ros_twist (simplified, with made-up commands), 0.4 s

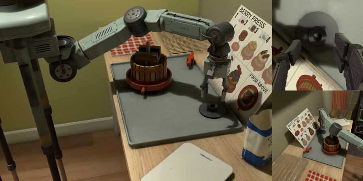R 760 -322 85, 0 0 -100, -71 71 0, 58. Base. Camera 246 -1202 772, 20 81 -56, 96 -26 -4

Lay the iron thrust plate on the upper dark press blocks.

twist: {linear: {x: 0.001, y: 0.001, z: -0.103}, angular: {x: 0.01, y: 0.00, z: -0.02}}
gripper: {position: 0.058}
cmd_vel: {linear: {x: 0.000, y: 0.000}, angular: {z: 0.000}}
